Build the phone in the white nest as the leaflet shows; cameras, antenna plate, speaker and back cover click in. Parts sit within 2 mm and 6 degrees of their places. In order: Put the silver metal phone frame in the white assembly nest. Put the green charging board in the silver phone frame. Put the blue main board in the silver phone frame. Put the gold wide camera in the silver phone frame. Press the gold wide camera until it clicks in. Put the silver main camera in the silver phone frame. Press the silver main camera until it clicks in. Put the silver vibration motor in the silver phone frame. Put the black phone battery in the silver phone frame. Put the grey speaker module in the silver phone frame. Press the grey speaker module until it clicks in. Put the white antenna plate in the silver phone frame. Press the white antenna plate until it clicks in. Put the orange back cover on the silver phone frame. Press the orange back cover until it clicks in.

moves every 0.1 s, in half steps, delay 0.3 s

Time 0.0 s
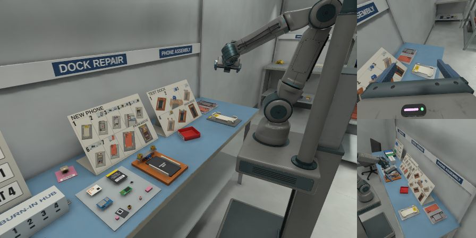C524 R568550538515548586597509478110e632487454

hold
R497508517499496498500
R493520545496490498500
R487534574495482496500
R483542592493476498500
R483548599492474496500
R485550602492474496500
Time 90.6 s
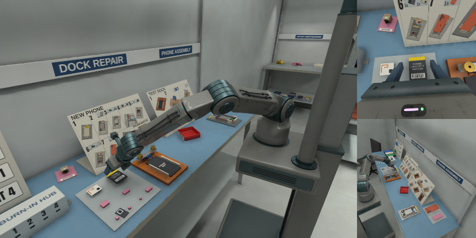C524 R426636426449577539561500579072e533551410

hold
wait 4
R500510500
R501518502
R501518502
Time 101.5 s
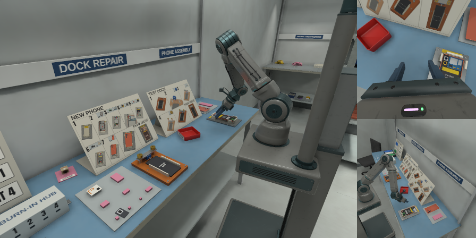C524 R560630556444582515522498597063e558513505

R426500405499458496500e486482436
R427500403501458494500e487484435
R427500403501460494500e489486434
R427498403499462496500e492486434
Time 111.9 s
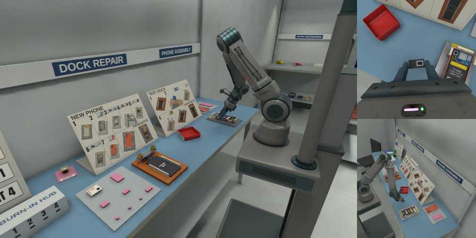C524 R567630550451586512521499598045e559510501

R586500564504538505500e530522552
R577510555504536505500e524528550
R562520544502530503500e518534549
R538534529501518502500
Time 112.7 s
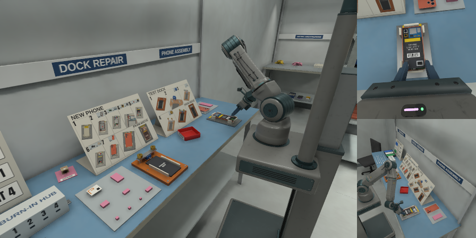C524 R596635572456583535561499579045e570520523

hold
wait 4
R500508497
R500514497500502500500
R500516497
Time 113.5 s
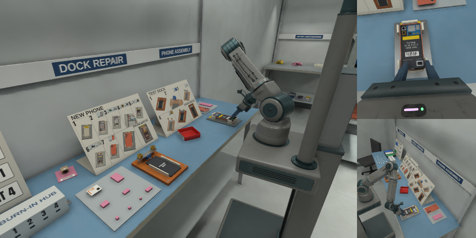C524 R596637572456583535561499579045e570523526

R500512500
R500508500
R498504501
hold
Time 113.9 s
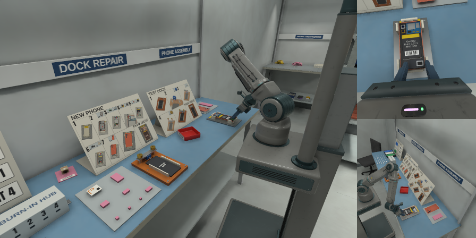C524 R596639571456583535562499579045e569524527

hold
hold
hold
hold
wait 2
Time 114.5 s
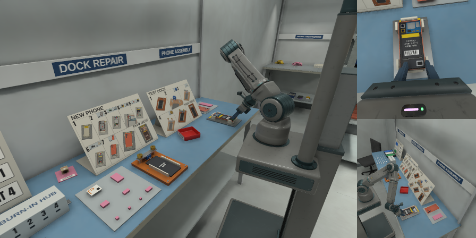C524 R596640572456583536562499579045e569525527

hold
R500500500500500500510
R500500500500500500506
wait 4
R498496504
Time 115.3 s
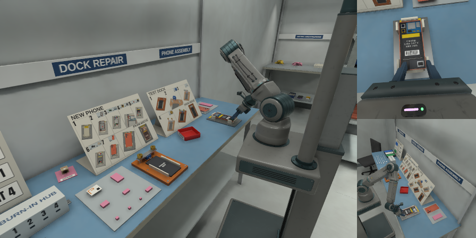C524 R596640572456583535562499579050e569525527

R496494505500498500460
R491494509500498500460
R489500508500498500460
R492506506500498500485
R498510501
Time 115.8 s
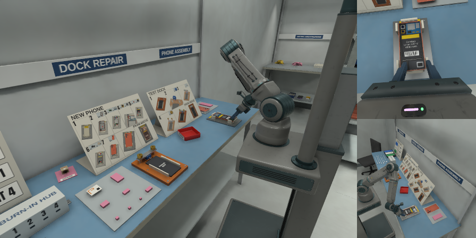C524 R595640572456583535562499579045e569525527

R502512499
R502510499
R500508500
hold
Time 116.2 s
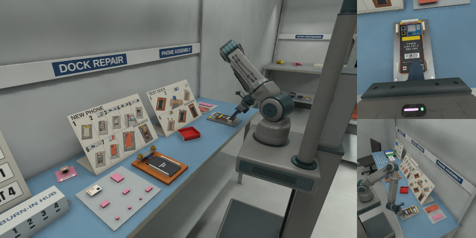C524 R594640573456583535561499580000e569525527

hold
R500514500
R502522499
R502522499
hold
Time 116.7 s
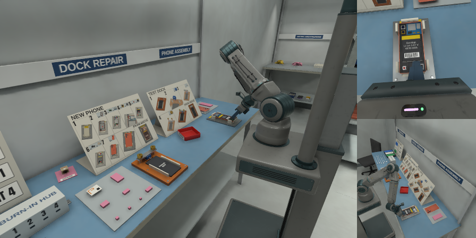C524 R594641573455582535561499580000e569526528

hold
R500512500
R500504500
R500502500
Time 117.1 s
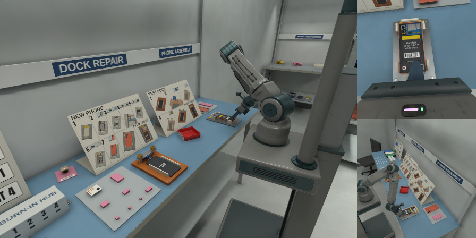C524 R594642573454581536560499580000e569527529

hold
hold
R500470500
R497436500
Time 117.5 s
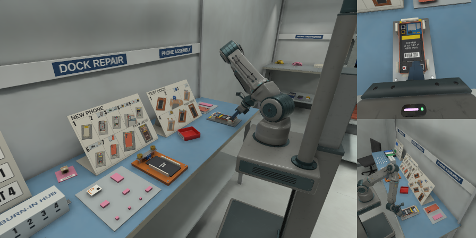C524 R594642573455582535560499580000e569526528

R480414493500498500500e498430432
R457420482500492500500e491434423
R424450471501486502500e479450426
R402478460501482502500e472466434
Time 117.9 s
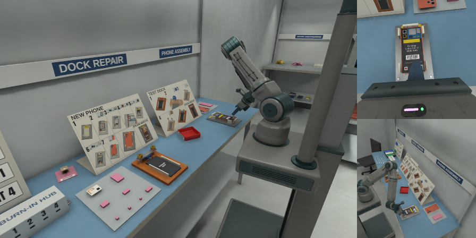C524 R594633573456583535561499580000e570521524

R387498454500480503500e465480442
R384500453501480502500
R387500451501480502500
R388500451501478502500
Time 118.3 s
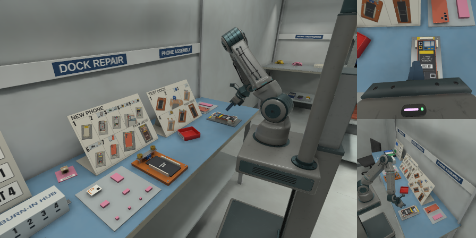C524 R578625566452582531553499585000e566511510

R388500451501478502500
R389500450501480502540
R390500447500480503540e474496447
R391498446500480503540e474498450
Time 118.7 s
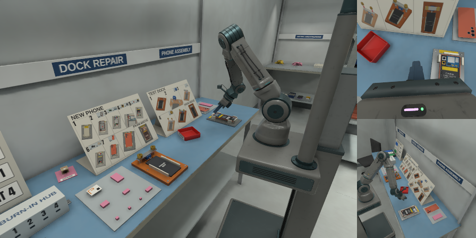C524 R555625557447581524540499592000e560507498

R392500443500478503516
R393498442501478502500
R395500440501478502500
R393500437500480503500
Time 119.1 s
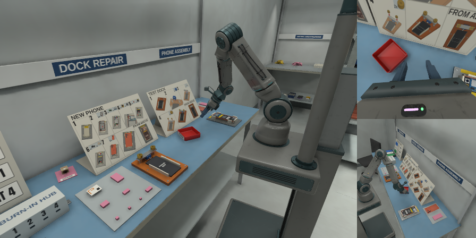C524 R533625546443581516526499596055e555506487

R396500435500480503500
R399500433500478503500e478510459
R401498431500478503500
R401500429500478503500
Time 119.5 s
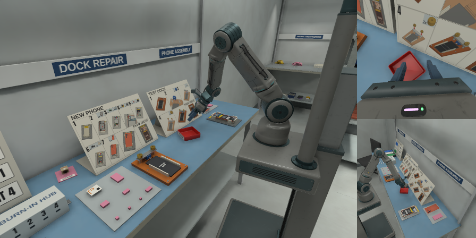C524 R511625533440580508512499599055e552506479

R403500425500478503500
R406500422500478503500
R408498421500478503500
R410498420500478503500
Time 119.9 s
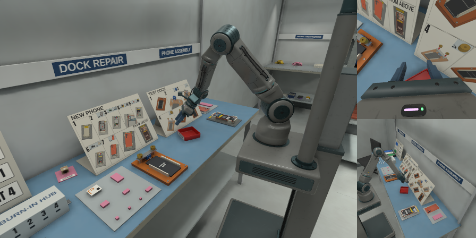C524 R491624519439579498497499600055e548508471

R413500415500476503500e477520465
R415500411501476502500
R417498410500478503500
R419498408500478503500
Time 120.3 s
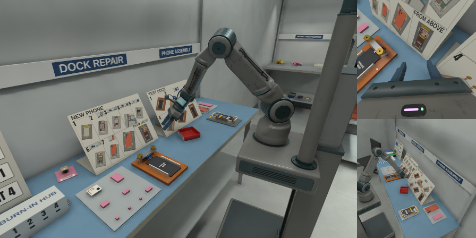C524 R472624503438578489481500598055e544511466

R422500406500476503500
R425500404500476503500
R428500401500478503500e477530465
R431498399498478501500e476534463
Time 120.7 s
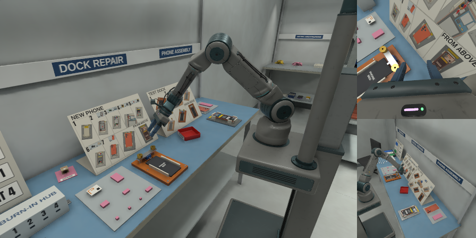C524 R456624484440577479466499594055e539515459

R433498398498478501500e476536463
R435498397498478504500
R438500397498478504500
R440500393500476503500
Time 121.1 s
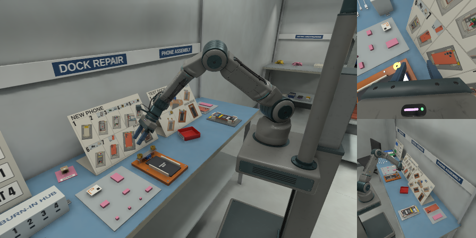C524 R441624464444577469451499587055e534521452

R441500395498476501500
R442498394498478501500
R442498394497478502500
R444500390498478504500
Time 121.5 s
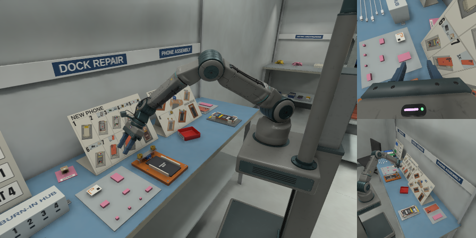C524 R429624442448576460438499578055e530529446

R445508394498478504500
R450518400498478501500
R465550431498484501500
R483578466
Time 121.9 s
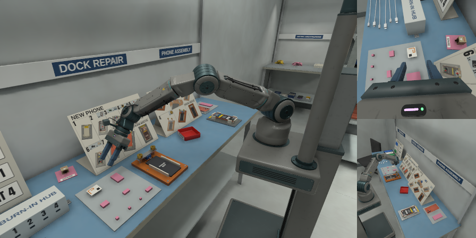C524 R417624421454575451426499568055e524542440

R494580492
R497558500
R500530503
R501510502
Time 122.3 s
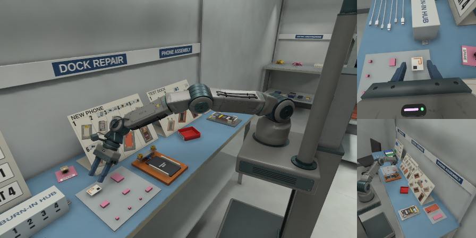C524 R412635408459574447420499560055e519560438

hold
hold
hold
hold
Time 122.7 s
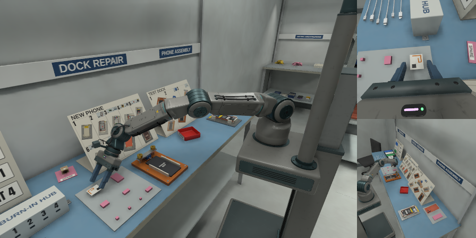C524 R411641408458574447420499561055e518565439

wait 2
R501508502
R501516502
R500518500
R500512500
hold
R498502501
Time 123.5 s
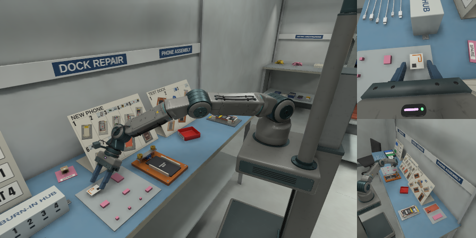C524 R411642408459574447420499561055e518566439

hold
R500502500500500500460
R501500502500500500460
R501500502500500500460
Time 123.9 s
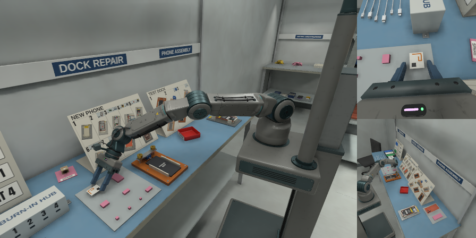C524 R411644408458574447420499561055e517568439

R500498500500500500490
R500498500500500500490
R500498500500500500490
R500500500
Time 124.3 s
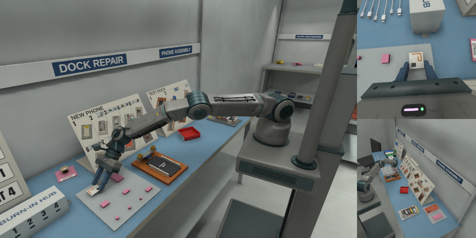C524 R411644408459574447420499561040e517568439

hold
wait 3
R501468502
R501434502
R504400505
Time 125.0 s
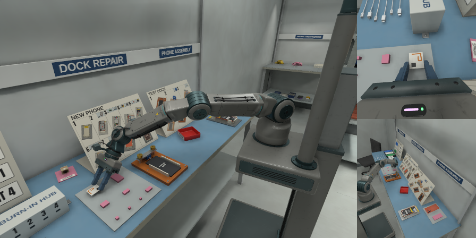C524 R411644408459574447420499561040e517568439

R514400512
R535428541
R563466570502500499500
R577494590
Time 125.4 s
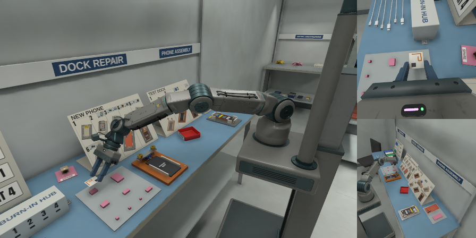C524 R412630409458574447421499561040e519560438

R579500588
R579502588502500496500
R580502590e526444528
R580500590
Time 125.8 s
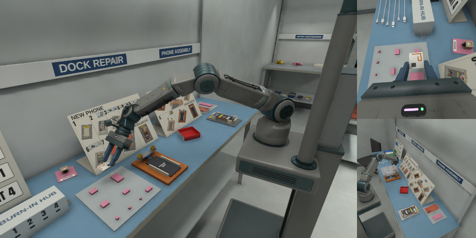C524 R422623421458574447421498561040e524541441

R579502591502498499500
R578500590503498498500
R579502591
R578502590
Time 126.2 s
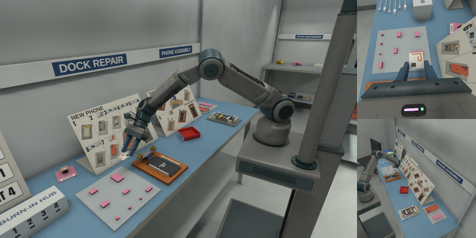C524 R439624441459575448421499561040e530529447

R578502590500500497500
R577500590
R579500588502500499500e517478537
R578500590502500499500e517482537
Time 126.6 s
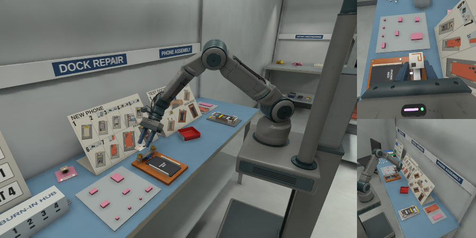C524 R455624459460576449421498561040e535521456

R577502590e517486540
R578502590502500499500e516488545
R579500588502500499500e515490544
R578500587
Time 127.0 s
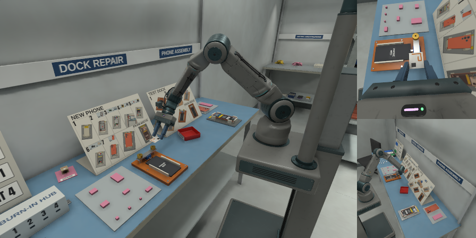C524 R471624477460577450421498561040e538516464

R576500588502500496500
R578500590
R577500590
R578500590502500499500
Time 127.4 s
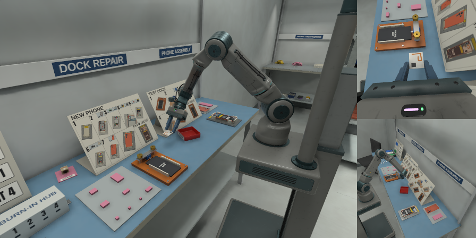C524 R486624495460578451421498561040e542514473

R576500588e509510550
R578500587e506514550
R576502588502498499500
R578502590
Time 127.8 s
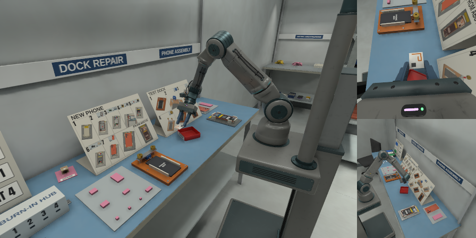C524 R502624513461579452421498561040e545514484

R577500590502500499500
R579500588
R578500587500500497500e518524559
R578500587500500497500e516528560
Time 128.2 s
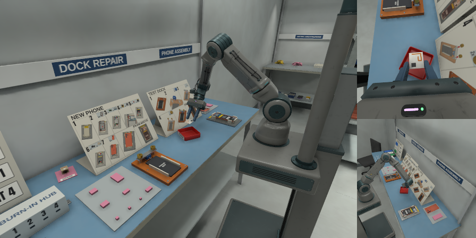C524 R518625531462579452420498560040e547516494

R576500588503500498500e519530560
R578500590
R577502590
R577502590502500499500
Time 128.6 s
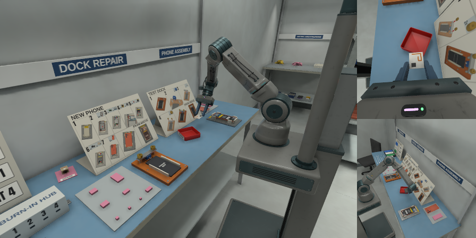C524 R533624549463580453421499561040e551521507

R577500590
R578500587502500499500e539542563
R578500587e542546561
R576502588502500499500e547550562
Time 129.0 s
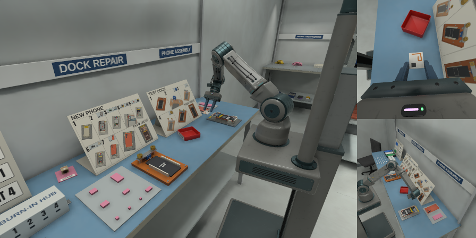C524 R549625567464581454420499561040e557527520

R575506586
R561532570502502499500
R542558548
R520564525
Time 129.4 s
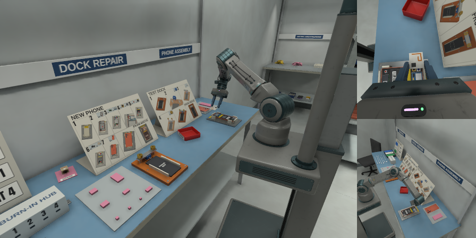C524 R565625584465582455420499560040e566536533

R509552509
R500528500
R499510498
hold
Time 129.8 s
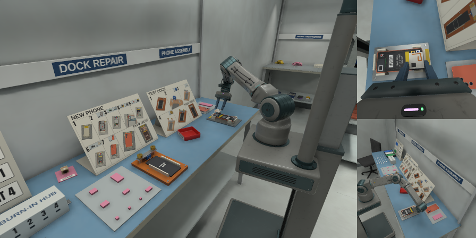C524 R573635593465582455421500561040e574548542

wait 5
R500508500
R501516502502498499500
R501518502
R498512501
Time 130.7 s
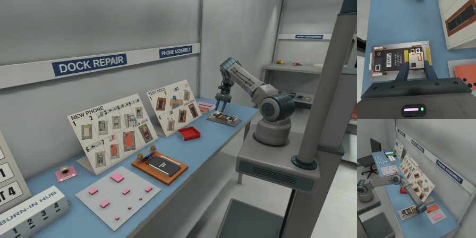C524 R573637593465582455421499561040e574549543

R499506498
R498502497
hold
hold
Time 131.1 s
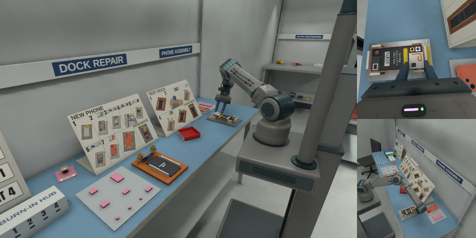C524 R573640593466583456420499560040e574551544

R500500500
hold
hold
hold
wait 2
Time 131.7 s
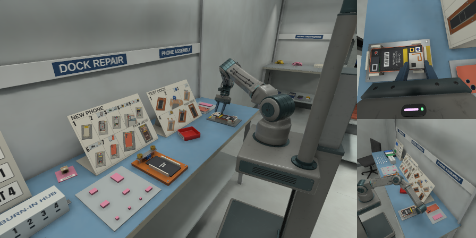C524 R572640593466583456420499560040e573551544

hold
hold
hold
R502500499500500500510
R502500499500500500506
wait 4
R496498495
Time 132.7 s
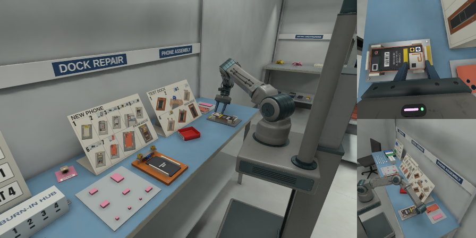C524 R572640593466583456420499560046e574551544

R492496489500500500460
R483496480500500500460
R480498475500500500469
R485502483
R496506495
